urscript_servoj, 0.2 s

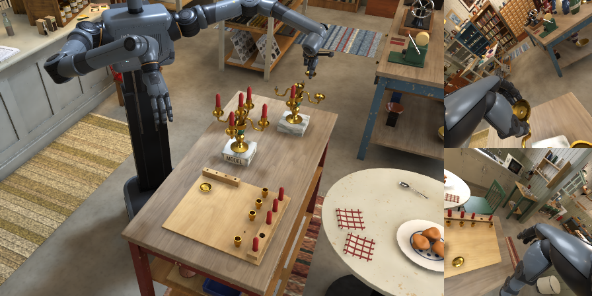R joints 79 44 -47 89 -123 91 -127, 608 -26 424, 0 0 -100, 100 0 0, 96, tips 17 -13 122, 29 106 123, 6 107 125, -18 107 121. L joints 69 105 -99 58 -95 89 -66, 312 756 277, -2 2 -100, 85 -53 -3, 45, tips 16 -13 123, 26 -75 125, 6 -75 124, -14 -43 56. Torso joints 796. Base. Camera 1778 -229 1205, -73 26 -63, 34 94 0
servoj([1.3746, 0.7764, -0.8193, 1.5619, -2.1516, 1.5961, -2.2231]) # right
rq_move(0) # right
set_thumb([0.017, -0.013, 0.122]) # right
set_index([0.029, 0.106, 0.123]) # right
set_middle([0.006, 0.107, 0.125]) # right
set_ring([-0.018, 0.107, 0.121]) # right
servoj([1.2058, 1.8253, -1.7275, 1.0037, -1.6584, 1.5602, -1.1434]) # left
rq_move(134) # left
set_thumb([0.016, -0.013, 0.123]) # left
set_index([0.026, -0.075, 0.125]) # left
set_middle([0.006, -0.075, 0.124]) # left
set_ring([-0.014, -0.043, 0.056]) # left
set_torso([0.796])
set_base([0.000, 0.000, 0.0000])

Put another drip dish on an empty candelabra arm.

servoj([1.3746, 0.7754, -0.8197, 1.5596, -2.1520, 1.5952, -2.2243]) # right
servoj([1.1617, 1.8078, -1.7466, 0.9717, -1.5800, 1.5906, -1.0513]) # left
rq_move(174) # left
set_thumb([0.017, -0.025, 0.122]) # left
set_index([0.025, -0.069, 0.124]) # left
set_middle([0.006, -0.069, 0.123]) # left
set_ring([-0.013, -0.042, 0.056]) # left
set_base([0.000, 0.000, -0.0004])
